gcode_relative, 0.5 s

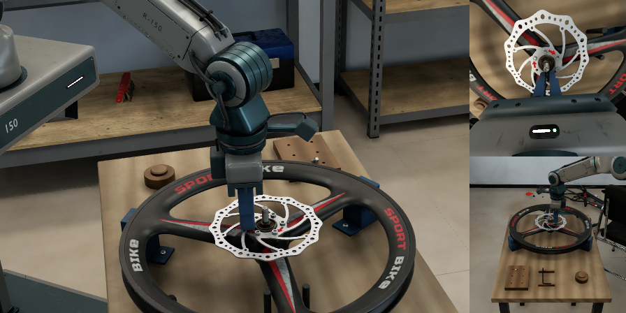R 696 -188 108, 1 1 -100, 44 -90 0, 7. Camera 1100 -1018 745, -39 77 -50, 90 43 -5

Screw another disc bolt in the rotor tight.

G91 G1 X0.3 Y0.6 Z0.1 A0.0 B0.0 C-1.2 S22.1
